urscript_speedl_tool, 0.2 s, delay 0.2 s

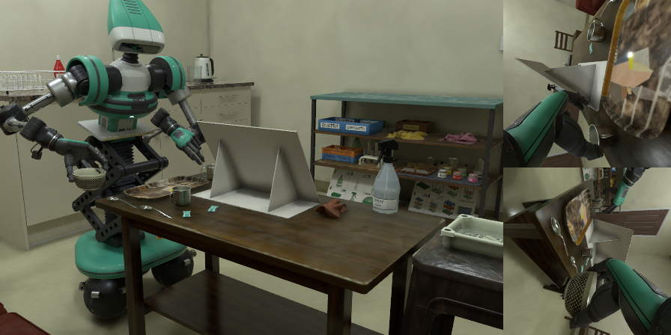R -508 345 1418, 51 68 -53, 73 0 69, 90, tips 15 -7 124, 21 99 126, 4 98 127, -13 96 122, -28 97 106. L -220 377 1817, 57 80 22, -44 6 90, 83, tips 15 1 125, 24 -99 125, 6 -95 125, -10 -41 66, -21 -39 59. Base. Camera 1092, 0 22 98, 100 0 0

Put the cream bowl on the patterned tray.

speedl(in_tool([0.000, 0.000, 0.000, 0.00, 0.00, 0.00]), a=5) # right
rq_move(55) # right
set_thumb([0.000, 0.000, 0.000]) # right
set_index([0.000, 0.000, 0.000]) # right
set_middle([0.000, 0.000, 0.000]) # right
set_ring([0.000, 0.000, 0.000]) # right
set_little([0.000, 0.000, 0.000]) # right
speedl(in_tool([-0.016, -0.003, 0.012, -0.05, -0.06, 0.04]), a=5) # left
rq_move(32) # left
set_thumb([0.000, 0.000, 0.000]) # left
set_index([0.000, 0.000, 0.000]) # left
set_middle([0.000, 0.000, 0.000]) # left
set_ring([0.000, 0.000, 0.000]) # left
set_little([0.000, 0.000, 0.000]) # left
set_base([0.000, 0.000, 0.00])
